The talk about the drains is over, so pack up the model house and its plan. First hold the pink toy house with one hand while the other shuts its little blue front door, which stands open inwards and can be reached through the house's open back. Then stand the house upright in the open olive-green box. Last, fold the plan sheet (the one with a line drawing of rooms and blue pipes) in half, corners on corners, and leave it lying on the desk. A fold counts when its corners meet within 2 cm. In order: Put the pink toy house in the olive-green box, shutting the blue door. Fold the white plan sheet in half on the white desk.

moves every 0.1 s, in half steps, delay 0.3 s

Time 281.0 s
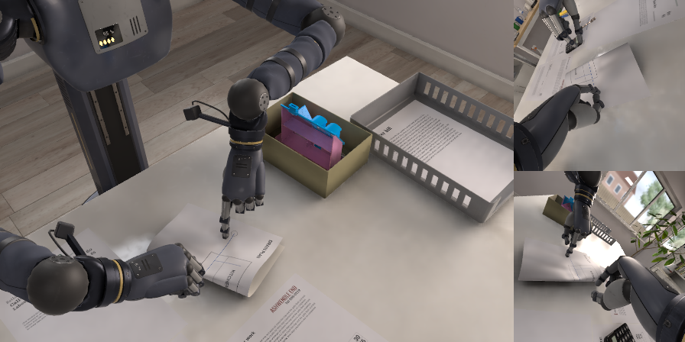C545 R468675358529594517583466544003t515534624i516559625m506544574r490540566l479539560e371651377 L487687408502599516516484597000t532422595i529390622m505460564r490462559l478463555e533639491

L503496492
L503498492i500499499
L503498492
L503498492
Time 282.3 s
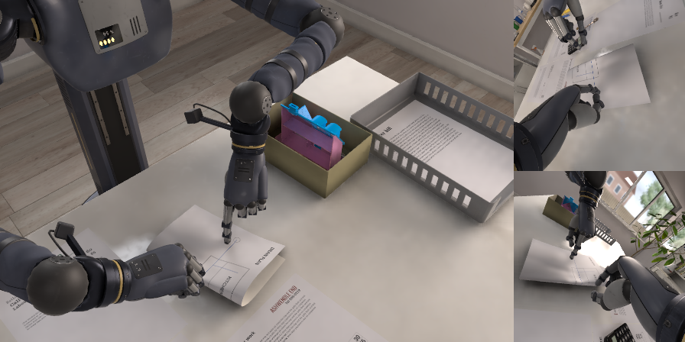C545 R468675358529594517583466544003t515534624i516560625m507544575r490541566l479539560e370651377 L489685404503599517516483597000t532422595i529390621m505460564r490462559l478463555e532638488

R504498507499500504500t500503500i500497500e499492496 L500486500
R508496514496502507500t500504500e500490494 L500472500
R514494523493502510500i500496500e503490494 L500464500
R517494531491504514500t500504500i501496500 L499464501
R521494538490506518500t500503500 L499462501
R524494541489506520500t500503500i501496500 L500460503
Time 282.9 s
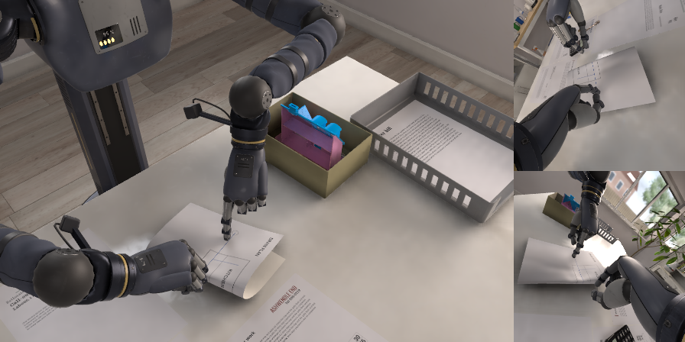C545 R469675360526595515585470544000t515536624i516557625m507544575r490541566l479539560e371650376 L489682404503599517516483597000t532422595i529390621m505460564r490462559l478463555e533637488

R524494538490504518500t500503500i500496500 L500450506
R518494533490504516500t500503500 L500440508
R513496524493502513500t500502499m500500499l500500499 L500444508
R508498517494502508500t500507498i501493498m500500497r500500498l500500498 L500454506e506470497
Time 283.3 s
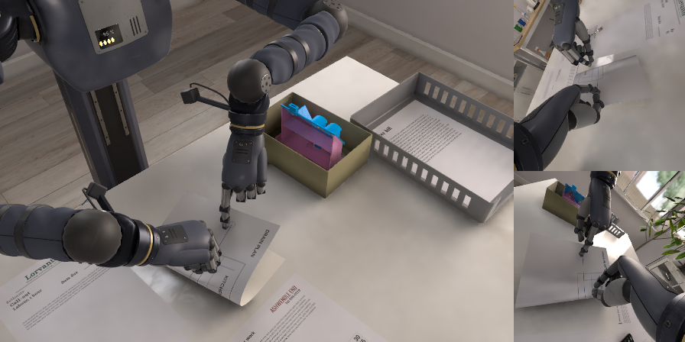C545 R473674367513599507589485543000t515540624i517554625m507544575r490541566l479539560e373647375 L488673404502599517515483597000t532422595i529390621m505460564r490462559l478463555e534633487

R506498509t500505498i501495498r500500497l500500497 L499476504
Rt500505499m500500497
R500500500m500500497r500500497l501501498 L500500500
Rm500500497l501501498
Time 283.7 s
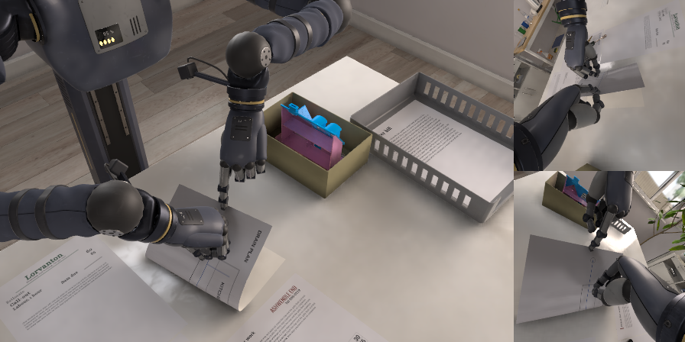C545 R476673372505600502591495542000t515541624i517552626m507544572r490540565l479539558e378645374 L488662406503599517515483597000t532422595i529390621m505460564r490462559l478463555e535626487

Rr500501498l500501498
hold
Rt501503499m500500499
Ri501496499 L507502504497500500500
L521504513493502501500
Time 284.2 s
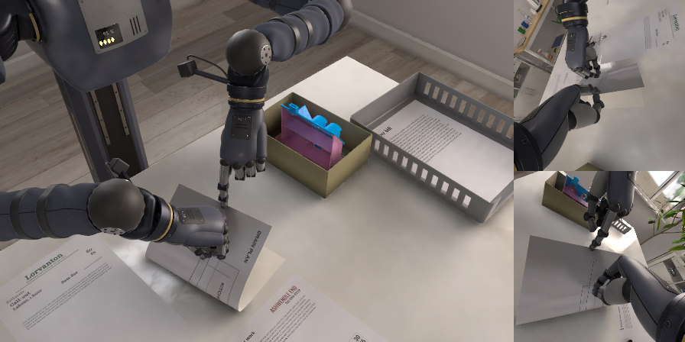C545 R476673372505600502591494542000t515541624i517552625m507544569r490541561l479540555e378645374 L488662406503599517515483597000t532422595i529390621m505460564r490462559l478463555e535626487

L540518520484506504500
L551536520476508504500
L548560511476508504500
L531580494479508504500
L517584483484506504500
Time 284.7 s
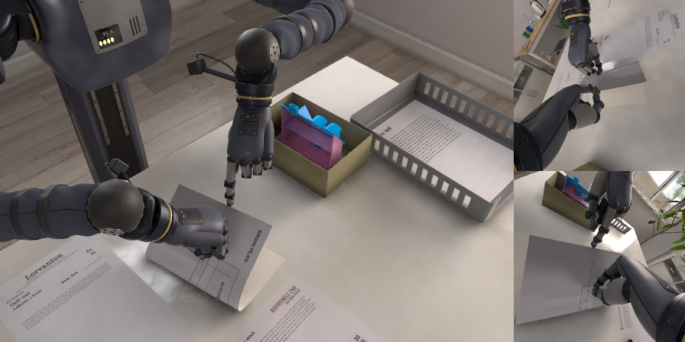C545 R476673372505600502591494542000t515541624i517552626m507544568r490541561l478540555e378645374 L494665408501600509518491598000t532422595i529390621m505460564r490462559l478463555e539631498

L509572483489504503500
Rt500505498i500494498 L506556489490502501500
Rt500508497i501491497m500500498r499500498l500500498 L501540493
Rm500500497r499500497l500501498 L499530496
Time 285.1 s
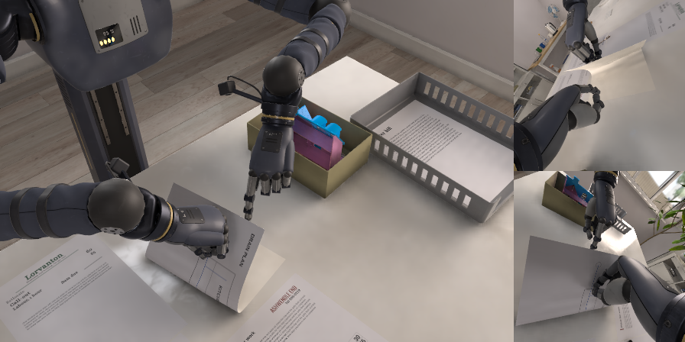C545 R476673372505600502591494542000t515541624i517552626m507544568r490541561l478540555e378645374 L500679407499600496523504597000t532422595i529390621m505460564r490462559l478463555e538639505

Rt501509498m500500497l501501498 L496526496
Rm500500497r500501497l501501498 L497520497
Rt501508497i501491497m500501498l500501498 L499508499
Rt501509497
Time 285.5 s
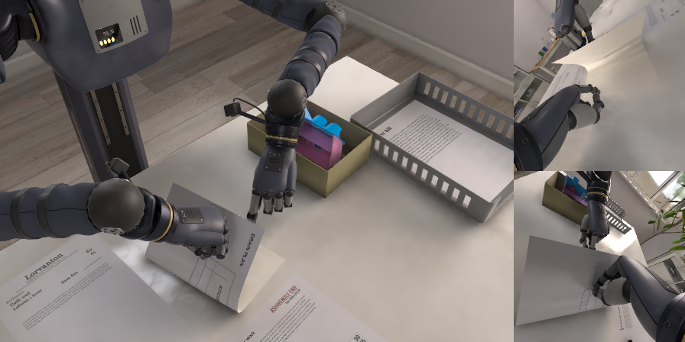C545 R476673372505600502591495542000t515541624i517552626m507544566r490541559l478541553e378645374 L500689405498600492524509597000t532422595i529390621m505460564r490462559l478463555e536645507

Rm500501499r500501499
Rr500501499 Li500501500
Ri502490497 L500502500
R503504503
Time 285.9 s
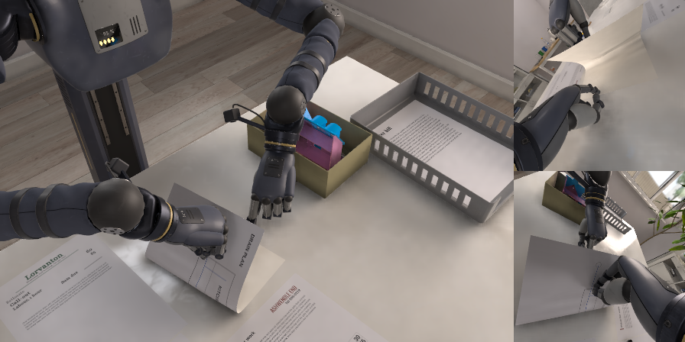C545 R476673372505600502591494542000t515542624i517552626m507545563r490542557l478542551e378645374 L500691404498600491524509597000t532422595i529390621m505460564r490462559l478463555e536645507

R508512509
R513518513t501511496i501490496
R516520516
R514520514t501513497 Li500502501
R514522514
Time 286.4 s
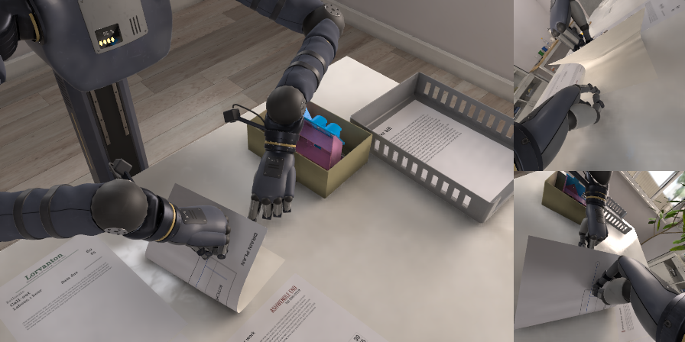C545 R477675373505600502591494542000t515541625i517550625m507545563r490543556l478542551e378646374 L500691404498600491524509597000t532422595i529389621m505460564r490462559l478463555e536645507

R511524511i502491497
R506524509t502515496
R504524504
R503524503500500500500i501489496
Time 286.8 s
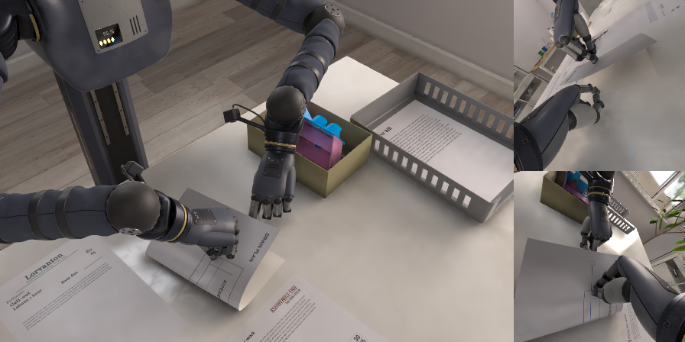C545 R480680376505600502591495542000t514540626i517549625m507545563r490543556l478542551e381649376 L500691404498600491524509597000t532422595i529390621m505460564r490462559l478463555e536645507

R501524499 Li500502501
R500520497
R500514494
R500508492
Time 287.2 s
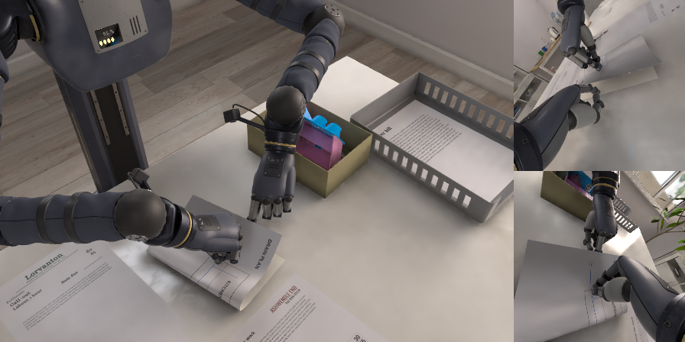C545 R481685377505600502591495542000t514541626i518550625m507545563r490543556l478542551e381650377 L500691404498600491524509597000t532422595i529390621m505460564r490462559l478463555e536645507

R500504489
R499502490
R500500492
Li500503501
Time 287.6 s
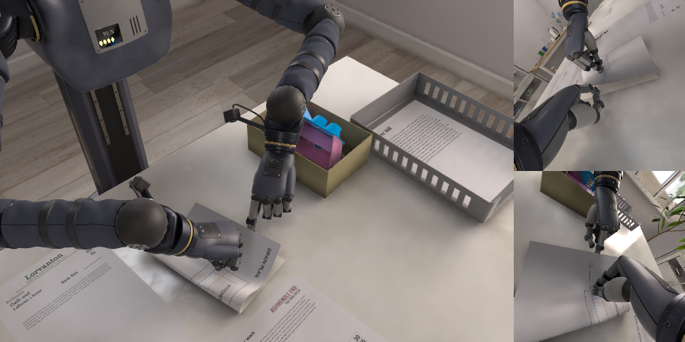C545 R481687375505600502591495542000t514541626i517550625m507545563r490543556l478542551e381651377 L500691404498600491524509597000t532422595i529390621m505460564r490462559l478463555e536645507

hold
hold
hold
hold
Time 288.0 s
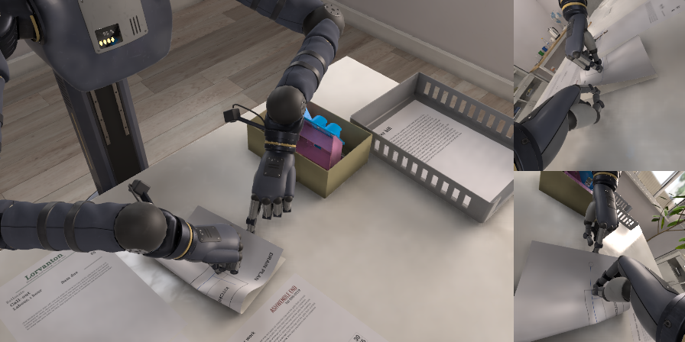C545 R481687374505600502591495542000t514541626i517550625m507545563r490543556l478542551e382651377 L500691404498600491524509597000t532422595i529390621m505460564r490462559l478463555e536645507

hold
hold
hold
Li499502500
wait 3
Li500502501
hold
hold
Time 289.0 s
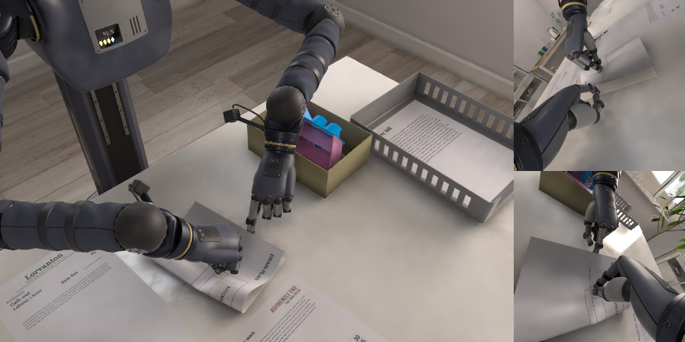C545 R481687374505600502591495542000t514541626i517550625m507545563r490543556l478542551e381651377 L500691404498600491524509597000t532422595i529391621m505460564r490462559l478463555e536646507

Li500503501
hold
hold
Li500503502
hold
hold
R500502500 Li500502501
Li500501500
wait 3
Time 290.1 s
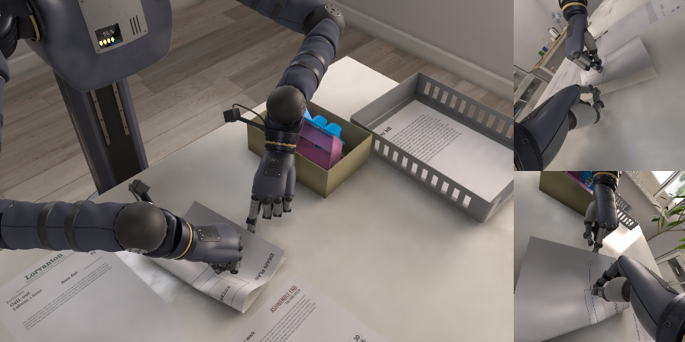C545 R481688374505600502591495542000t514541626i517550625m507545563r490543556l478542551e381651377 L500691404498600491524509597000t532422595i529391622m505460564r490462559l478463555e536645507

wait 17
Li499501500
hold
hold
hold
hold
hold
Li500501501
hold
hold
hold
hold
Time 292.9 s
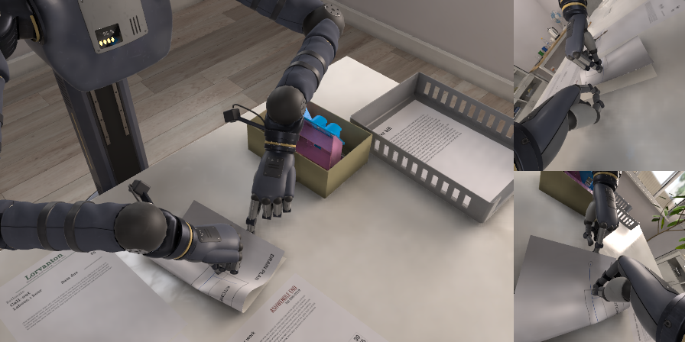C545 R481688374505600502591495542000t514541626i517550625m507545563r490543556l478542551e381651377 L500691404498600491524509597000t532422595i529390621m505460564r490462559l478463555e536645507

hold
Li500501500
hold
hold
hold
hold
hold
hold
hold
Li501501500
hold
hold
hold
Li500502501
hold
hold
hold
hold
hold
hold
hold
hold
hold
Li500501501
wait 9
Li499500500
hold
hold
hold
hold
Li500501500
Li501501500
hold
hold
hold
hold
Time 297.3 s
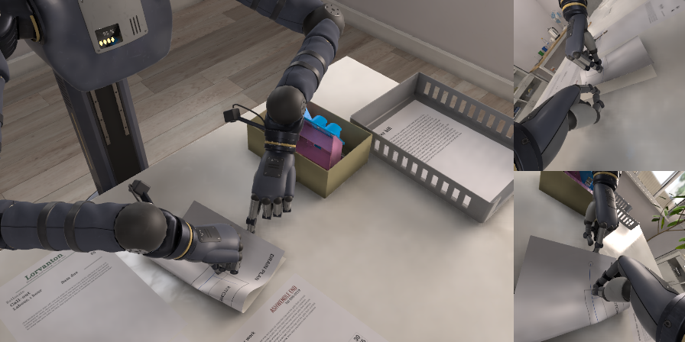C545 R481688374505600502591495542000t514541626i517550625m507545563r490543556l478542551e381651377 L500691404498600491524509597000t532422595i529390621m505460564r490462559l478463555e536645507

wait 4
Li500502500
hold
hold
hold
Li500502501
hold
hold
Li500502501
hold
hold
Li500502502
hold
Li500502501
Li500500501
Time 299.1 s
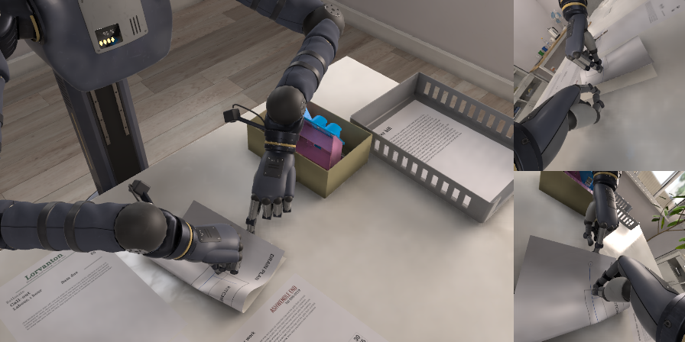C545 R481688374505600502591495542000t514541626i517550625m507545563r490543556l478542551e381651377 L500691404498600491524509597000t532422595i529390621m505460564r490462559l478463555e536645507

hold
hold
hold
Li500503500
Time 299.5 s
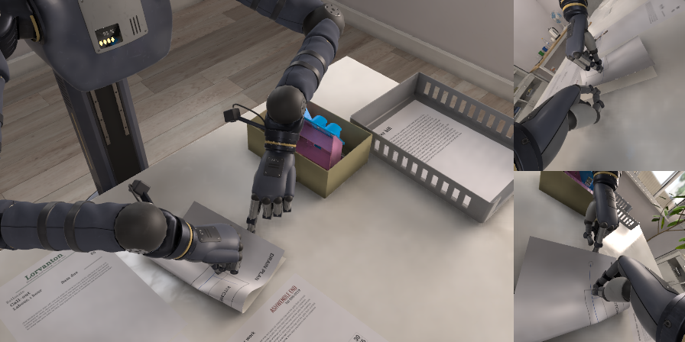C545 R481688374505600502591495542000t514541626i517550625m507545563r490543556l478542551e381651377 L500691404498600491524509597000t532422595i529390622m505460564r490462559l478463555e536645507

Li500501500
hold
Li500502500
Li499503500
Li500502499
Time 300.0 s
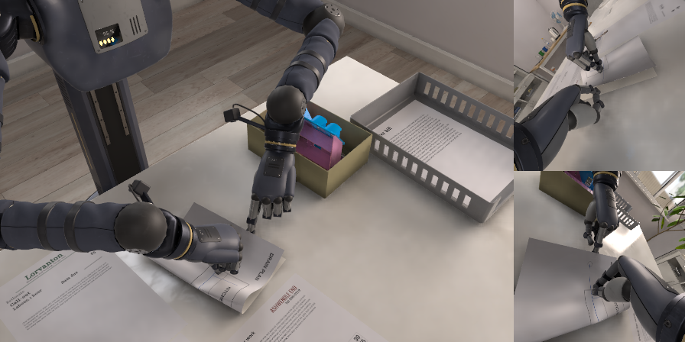C545 R481688374505600502591495542000t514541626i517550625m507545563r490543556l478542551e381651377 L500691404498600491524509597000t532422595i529389622m505460564r490462559l478463555e536645507

hold
Li500502500
hold
Li499503501
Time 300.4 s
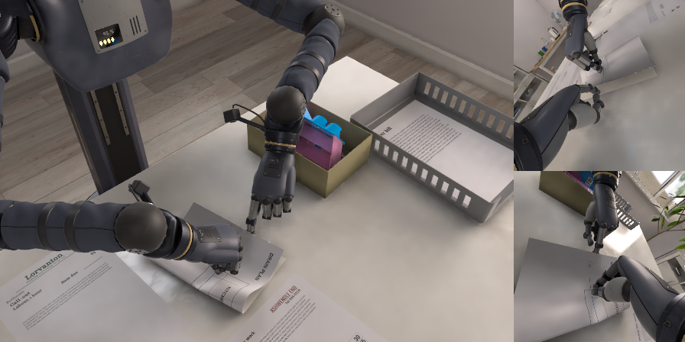C545 R481688374505600502591495542000t514541626i517550625m507545563r490543556l478542551e381651377 L500691404498600491524509597000t532422595i529390621m505460564r490462559l478463555e536646507

hold
Li499503502
hold
Li500502502
L500502500i500503501
Li500502501
hold
Li500501501
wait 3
Li500500499
hold
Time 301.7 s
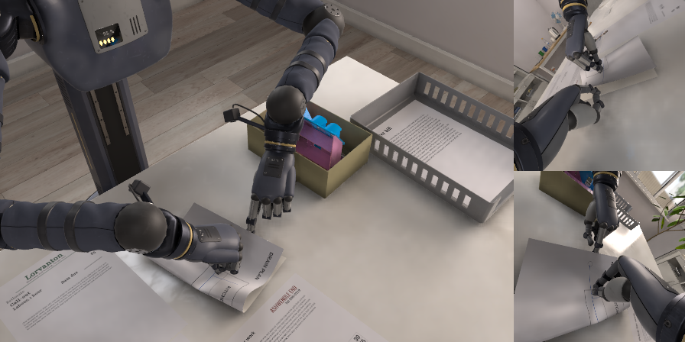C545 R481688374505600502591495542000t514541626i517550625m507545563r490543556l478542551e382651377 L500691404498600491524509597000t532422595i529391622m505460564r490462559l478463555e536645507

hold
hold
Li500502501
Li500501501
Li500502501
Li500501501
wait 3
R500504497 Li499500500
R500506497 Li499500500
R501508499 L500502500i500500499
L501492504503500500500i501500500
L503480508504498499500
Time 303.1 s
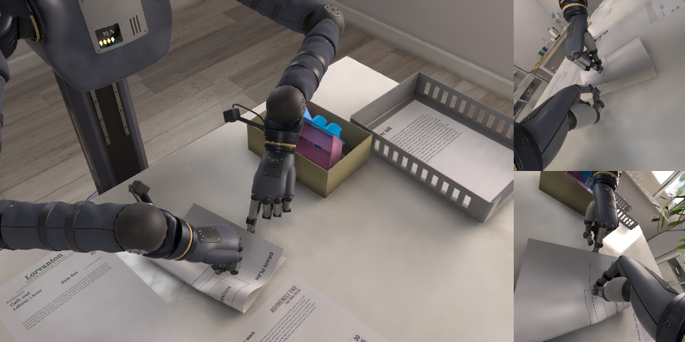C545 R481688374505600502591494542000t514541626i517551625m507545563r490543556l478542551e382651377 L500691404498600491524509597000t532422595i528390622m505460564r490462559l478463555e536646507

L504464518508496497500e513470499
L500452525517494497500
R499508499 L479446518524492496500
L455448503527492496500
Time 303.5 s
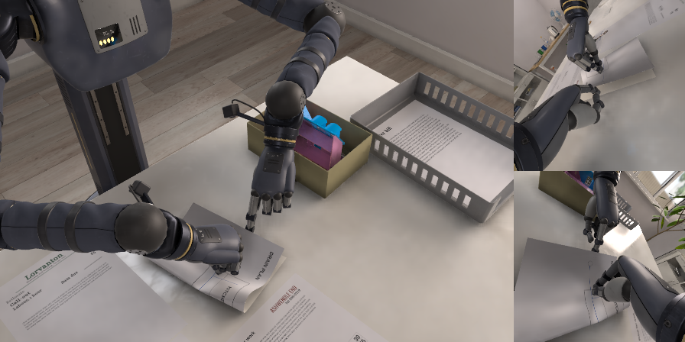C545 R481688374505600502591495542000t515541626i517550625m507545563r490543556l478542551e382651377 L500688406498600493523507597000t532422595i529390621m505460564r490462559l478463555e536644507

L441464486525494494500
L441486477520494494500
R500508500 L459510481511496497500
L480526489
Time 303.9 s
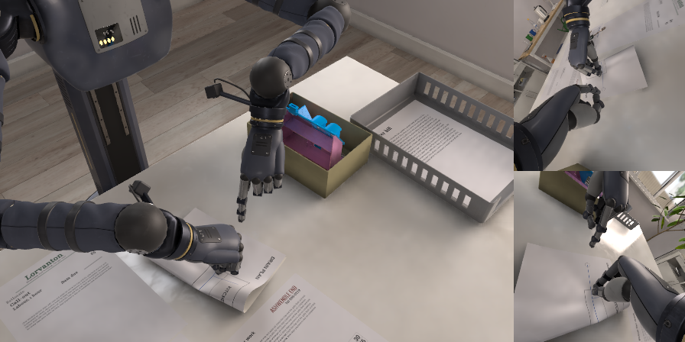C545 R481688374505600502591495542000t515541626i517551625m507545563r490543556l478542551e382651377 L494677410501600510518490598000t532422595i529390622m505460564r490462559l478463555e538637500

L494534494
L497536497500500500500
L497536497
L500532497
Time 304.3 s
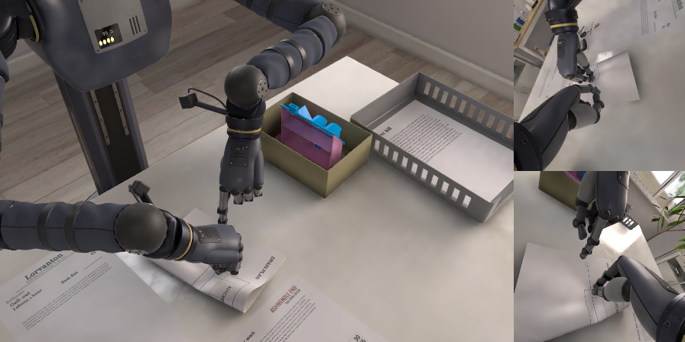C545 R481688374505600502591495542000t514541626i517551625m507545563r490543556l478542551e382651377 L487680407503598517515483597000t532422595i529390622m505460564r490462559l478463555e533636489

L500520497
hold
hold
Li500499499
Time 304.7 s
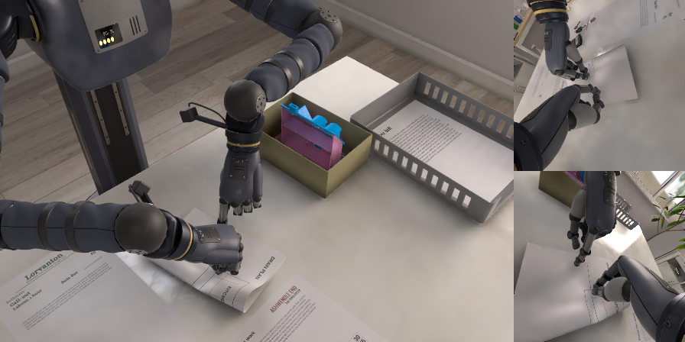C545 R481688374505600502591495542000t514541626i517551625m507545563r490543556l478542551e382651377 L486687406503598517515483597000t532422595i529391622m505460564r490462559l478463555e532640489

hold
hold
hold
Li500499500
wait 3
Li500498500
hold
hold
Li500498499
hold
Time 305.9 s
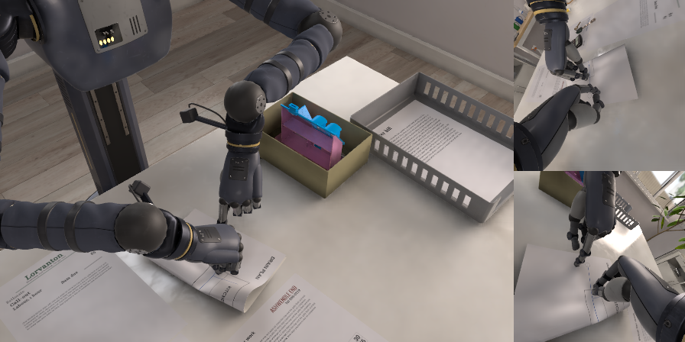C545 R481688374505600502591495542000t514541626i517551625m507545563r490543556l478542551e382651377 L486687406503599516515483597000t532422595i529391622m505460564r490462559l478463555e532641489

hold
hold
hold
hold
hold
hold
Li501498499
hold
hold
hold
hold
Li500498499
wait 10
Li500498500
hold
hold
hold
hold
hold
hold
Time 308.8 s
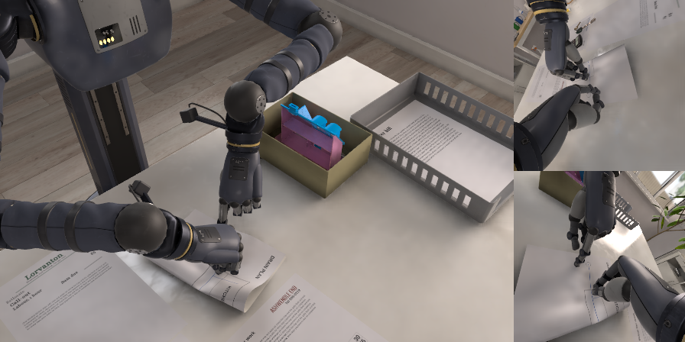C545 R481688374505600502591495542000t514541626i517551625m507545563r490543556l478542551e382651377 L486687406503599517515483597000t532422595i529390621m505460564r490462559l478463555e532641490

hold
Li500498499
hold
hold
hold
hold
hold
hold
hold
hold
hold
hold
Li501498499
hold
hold
hold
hold
hold
hold
hold
Li500499499
hold
hold
hold
Li500499500
hold
hold
Li500499500
hold
hold
Li500499500
hold
hold
Li500499500
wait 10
Li500499499
hold
hold
hold
hold
Li500499500
hold
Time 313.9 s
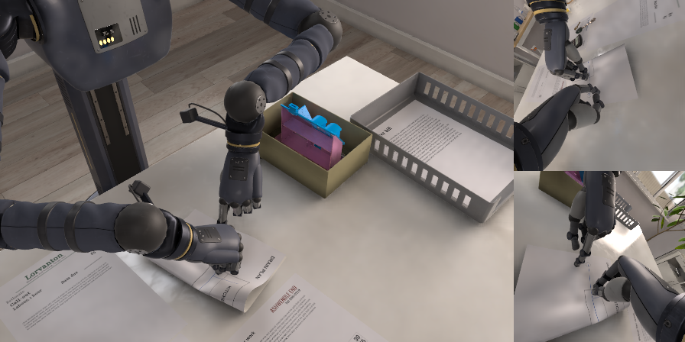C545 R481688374505600502591495542000t514541626i517551625m507545563r490543556l478542551e382651377 L486687406503599517515483597000t532422595i529390621m505460564r490462559l478463555e532641489

hold
hold
hold
hold
hold
hold
hold
hold
hold
hold
hold
hold
hold
hold
hold
hold
Li501499500
hold
hold
hold
Li500499499
hold
hold
hold
hold
hold
hold
hold
hold
Li500499500
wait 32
Li499500500
hold
hold
hold
Li500499500
hold
hold
hold
hold
Li501499500
hold
hold
R500488497
R503466489 Li500499499
R516454462
R524460436
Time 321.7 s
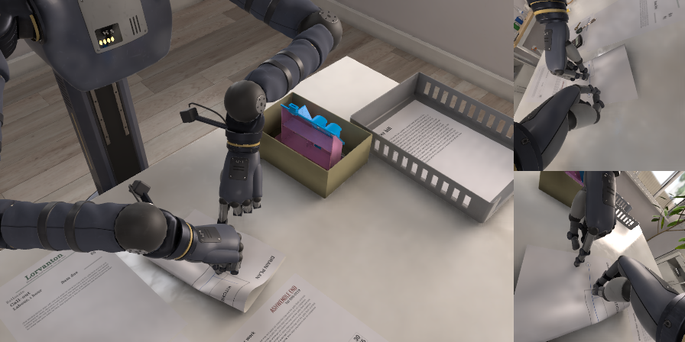C545 R481688374505600502591495542000t514541626i517551625m507545563r490543556l478542551e382651377 L486687406503599516515483597000t532422595i529390622m505460564r490462559l478463555e532641490

R529476424
R526496429
R517520455t501502499i499500500m500499503r500499502l501499502
R507540482t501501499i500501500m500499506r500498505l501498504
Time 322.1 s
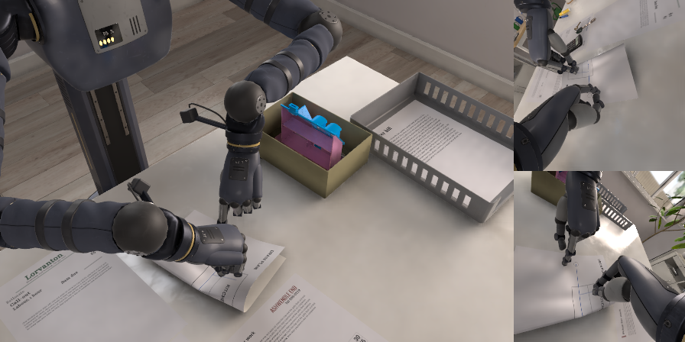C545 R484680367505600502591495541000t514541626i517551625m507545563r490543556l478542551e387647375 L486687406503599516515483597000t532422595i529390621m505460564r490462559l478463555e532641489

R500546497t501502498i500500499m500499508r500498507l501498506
R500540500t501512496i502489496m500500504r500499503l500499503
R500524500t502514496i502489496m500500498r500501498l500501499
R500508500m500500497r500500497l501501498
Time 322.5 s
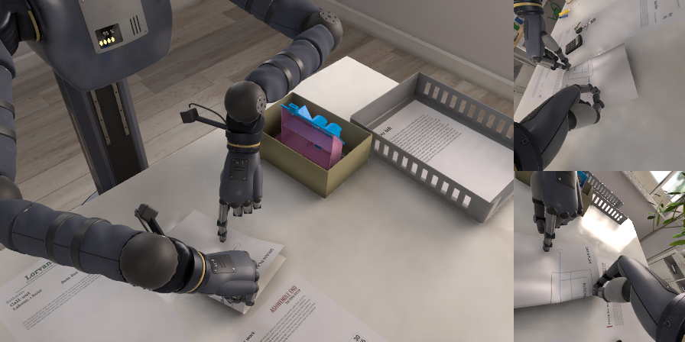C545 R487683356505600503591495542000t514540626i517552626m507544566r490542558l478541553e394645376 L486687406503599516515483597000t532422595i529390621m505460564r490462559l478463555e532641489

R497488500i501490496m500500497r500500497l501501498e493490493 Li500501500
R491470506m500500497r500501497l500501498
R467462521t503514496r500501497
R445472538m500500497l500500498
